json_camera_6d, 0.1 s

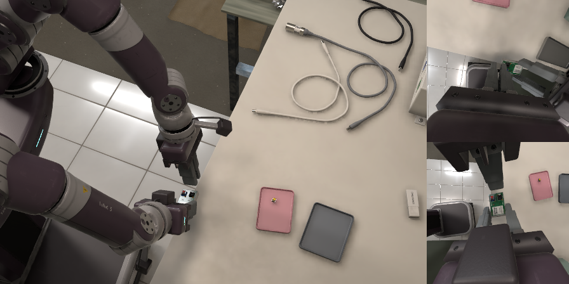R -63 130 1094, 32 -6 95, 95 9 -31, 34. L -45 70 1114, 16 71 68, -28 70 -66, 8. Camera 1123, -5 -47 -88
{"right": {"position": [-0.063, 0.130, 1.094], "rotation": [0.062, -0.994, -0.089, 0.946, 0.087, -0.314], "gripper": 0.034}, "left": {"position": [-0.045, 0.070, 1.114], "rotation": [0.947, 0.089, -0.308, -0.280, 0.696, -0.662], "gripper": 0.008}}

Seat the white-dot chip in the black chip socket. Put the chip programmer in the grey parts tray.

{"right": {"position": [-0.063, 0.130, 1.094], "rotation": [0.060, -0.994, -0.090, 0.946, 0.085, -0.314], "gripper": 0.024}, "left": {"position": [-0.045, 0.071, 1.113], "rotation": [0.947, 0.085, -0.311, -0.281, 0.688, -0.669], "gripper": 0.000}}
